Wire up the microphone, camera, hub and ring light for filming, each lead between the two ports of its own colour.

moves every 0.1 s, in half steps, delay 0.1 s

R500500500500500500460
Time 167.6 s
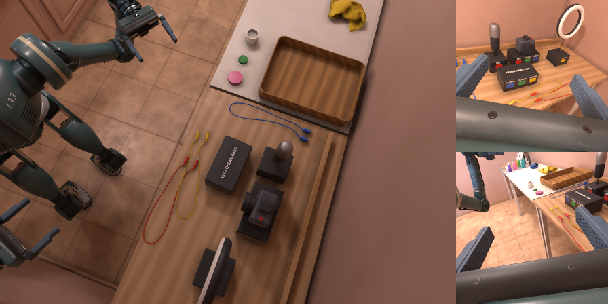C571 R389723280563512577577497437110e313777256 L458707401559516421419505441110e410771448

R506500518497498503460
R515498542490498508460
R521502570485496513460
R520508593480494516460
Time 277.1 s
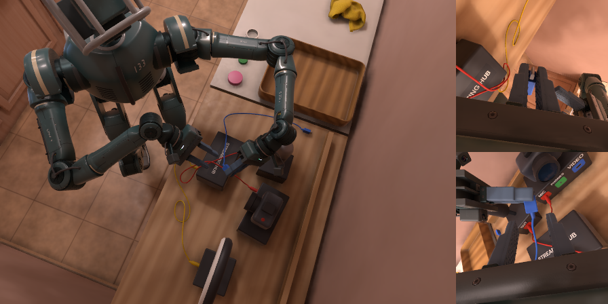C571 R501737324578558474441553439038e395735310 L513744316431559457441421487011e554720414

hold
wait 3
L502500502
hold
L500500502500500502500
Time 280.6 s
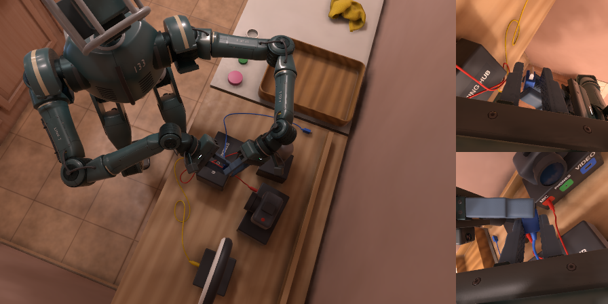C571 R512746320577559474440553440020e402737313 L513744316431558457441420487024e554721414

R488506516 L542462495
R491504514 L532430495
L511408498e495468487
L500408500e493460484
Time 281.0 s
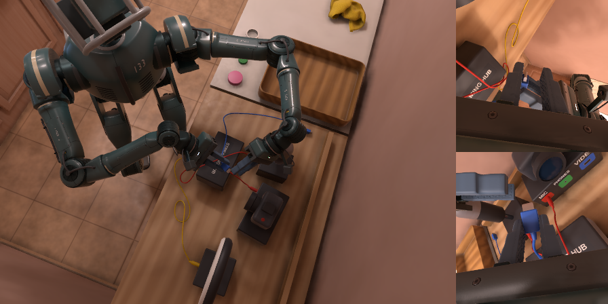C571 R511747322577559474440553440020e401738313 L519734315431558457441420487024e553717412

R500500500 L500428500e494472488
L500462500
L500488500
hold
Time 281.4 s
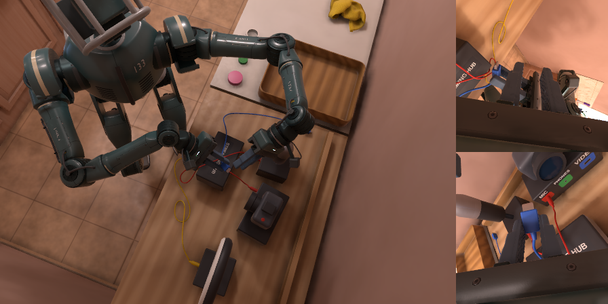C571 R511747322577559474440553440020e401738313 L519721316431558457441420486024e552713410

hold
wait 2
B499499503
B498497513
B496494528
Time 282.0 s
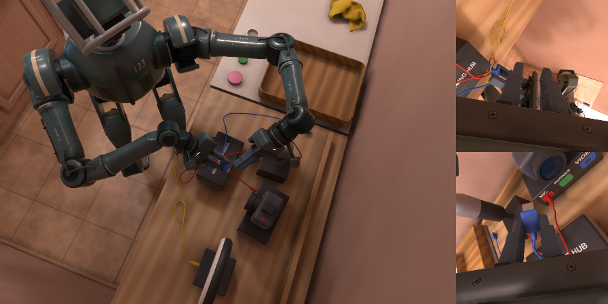C571 R511747323577559475441553439020e402738313 L520721317432558456441420486024e552713412

B493491542
B491489554
B490487564
B489485570
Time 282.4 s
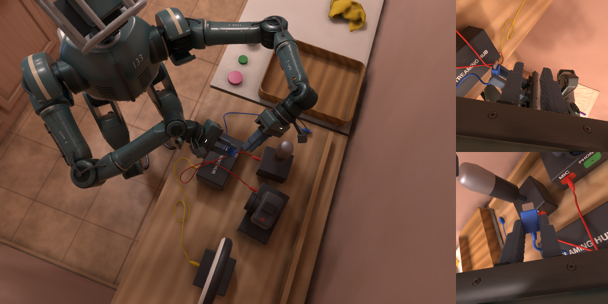C571 R519747340580559487450553431020e412738313 L528721335439558446444420477024e545713434

B489484574
B489484574
B489485572
B490486565
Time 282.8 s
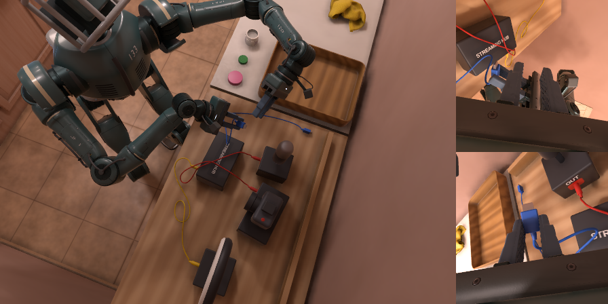C571 R524747362581559503464553423020e423738315 L534721359450558435450420467024e534713456

B491488556
L500500498 B493490545
B495493532
B498497517
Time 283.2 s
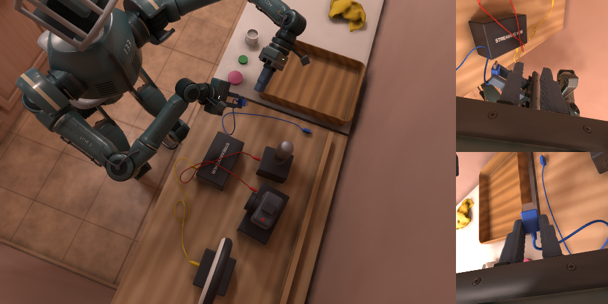C571 R525747382579559516478552418020e435738319 L535721380462558428456420459024e517713479

hold
hold
hold
hold
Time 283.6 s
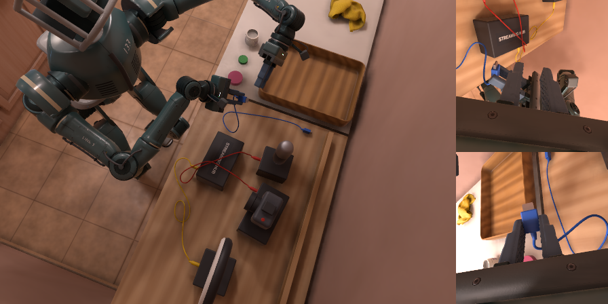C571 R525747383579559517478553418020e435738320 L535721381462558428456420459024e516713480

hold
hold
R477494493495502503500 L489508477504498499500
R453492483490504506500 L478518454509496498500
R427498477484504509500 L468534435513494497500
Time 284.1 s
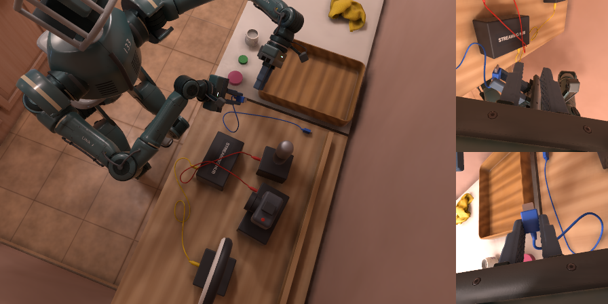C571 R522746382579560515477550417020e435738319 L534722378463560429456421457024e516713479

R413512476481506512500 L467548429515492497500
R411534478476508513500 L467562429517492498500
R417556475474508515500 L468570433517490498500
R434576475472508514500 L471578440517490498500
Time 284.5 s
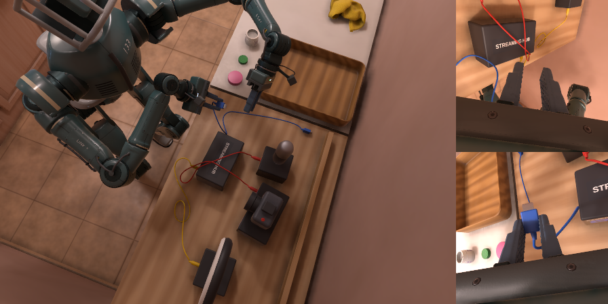C571 R502752376573568500469533411020e430736312 L526735362469569435458429444024e520711467

R449590472474508515500 L475584447519490498500e508498448
R464596469475510513500 L479590456519490498500e506498448
R475596466475508513500 L482594463516492500500e504506454
R485592468477506511500 L485594474515492499500
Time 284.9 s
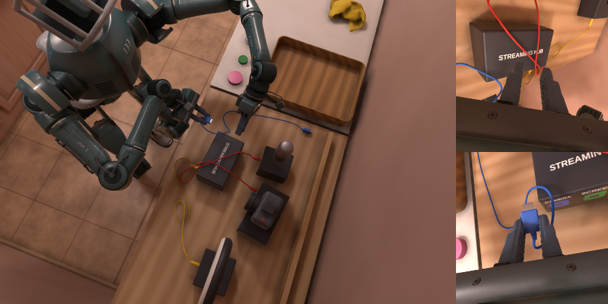C571 R494772370566573482461512409020e428740311 L522754352473578443462437432024e521712457

R493584468482506508500 L492588482513492499500
R498566475487506505500 L496570491510494500500
R500546484491504504500e500508502 L499550496
R500522492 L500526500504498501500
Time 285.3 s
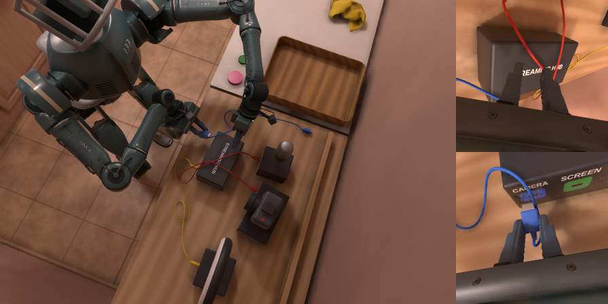C571 R493786364562573471457500410020e427744312 L520769349475581448465442426024e522715451

hold
hold
R500500500
hold
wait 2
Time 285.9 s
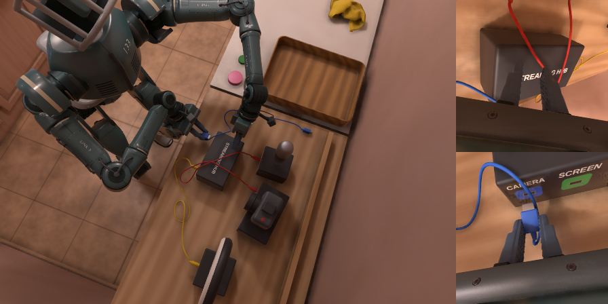C571 R493787364562573471457500410020e427744312 L520770349475582448465443426024e522715451

L500498498
hold
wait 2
R502502498503500507500 L498516498500500500476
R503502497506500512500 L499530494
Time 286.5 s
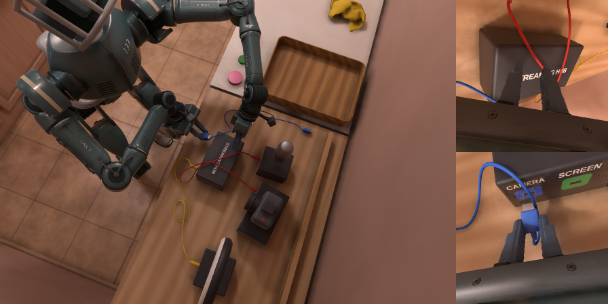C571 R493787364561574471457500410020e427744312 L520771348475582448465443426021e522716450

R505500495505500513500 L501534494
R505500495505500513500 L500526498
R505502497507500514500 L500522500
R505502497507500514500 L498526500
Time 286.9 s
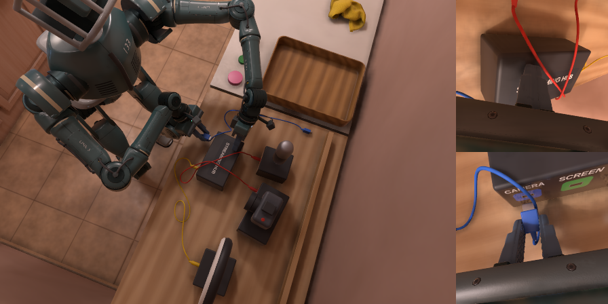C571 R494787363553581475457500410020e428743312 L521775348476582447465442426000e522718449

R505502495507498514500 L498528500
R505502495505498513500
R506502493506500512500
R505500495504500509500
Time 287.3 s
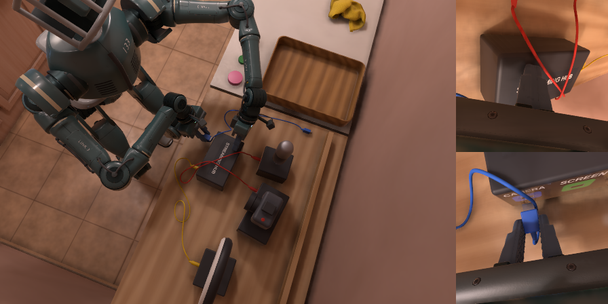C571 R495787362545587478458499409020e428742312 L521775348476581447465442427000e522718450

R507500495
R509502496
R512502494 L498528500
R512502492
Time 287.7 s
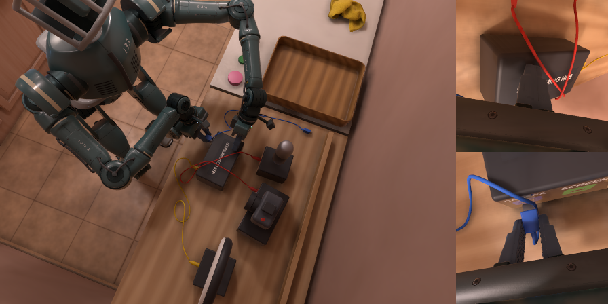C571 R496787362543588479458499409020e428742312 L521775348476581447465442427000e522718450

R512502492
R514500491
R514500493
hold
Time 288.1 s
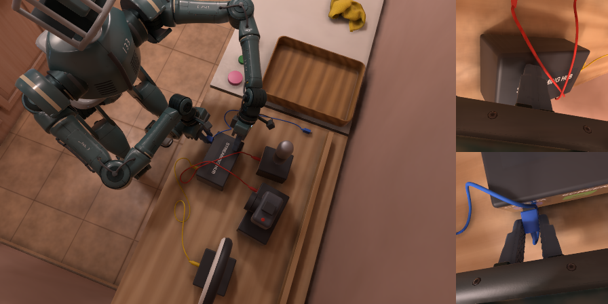C571 R497787361542588479458499409020e429742313 L521775348476581447465442427000e522718450

hold
R514500493500500498500 L498522500
R518500492 L496516501
R523500489
R525500487
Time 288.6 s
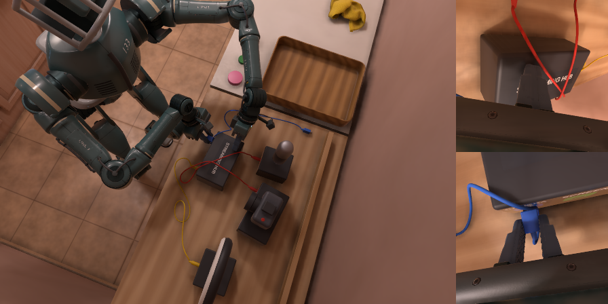C571 R498787361541589480458499409020e429742313 L521775348476582447465442426000e522718450

R526500485 L493516503502502500500
R524500487
R522500486
L494516501
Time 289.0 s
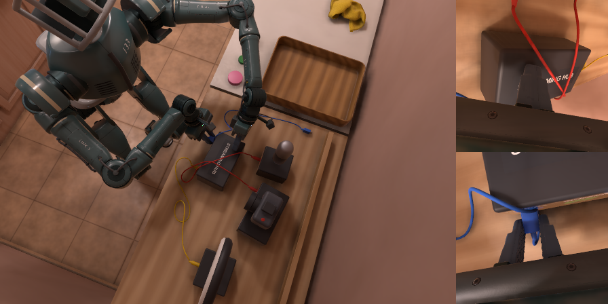C571 R499787360541589480458499409020e429742313 L521775348476581447465442427000e522718450

hold
hold
R514500491497504495500
R513500495497508495500
R509500496 L496516501
